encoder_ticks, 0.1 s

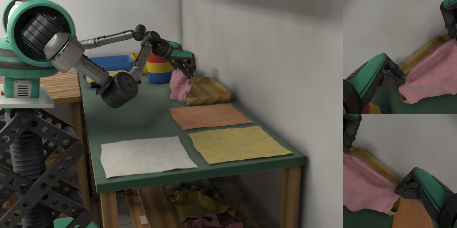R joints 52 4 -49 88 -8 -78 51, 627 29 114, 32 -1 -95, 95 -4 32, 0, tips 16 41 126, 17 55 127, 6 45 63, -10 43 56, -22 42 51. L joints 51 46 -41 94 42 -47 21, 659 214 117, 32 -10 -94, -91 25 -33, 0, tips 15 -32 124, 21 -45 124, 4 -48 124, -13 -47 122, -27 -49 109. Torso joints 223. Base. Camera -88 -1597 533, 34 89 -31, 93 -37 -4
2640,2097,1496,3050,1962,1156,2633,0,16,41,126,17,55,127,6,45,63,-10,43,56,-22,42,51,2627,2575,1584,3123,2528,1509,2289,0,15,-32,124,21,-45,124,4,-48,124,-13,-47,122,-27,-49,109,223,0,0,2048

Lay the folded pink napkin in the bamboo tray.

2644,2096,1494,3011,1948,1200,2642,0,16,56,121,19,40,122,6,45,63,-10,43,56,-21,41,52,2631,2545,1578,3080,2502,1540,2284,0,16,-42,122,21,-41,122,4,-47,124,-13,-47,122,-27,-50,109,223,0,0,2048
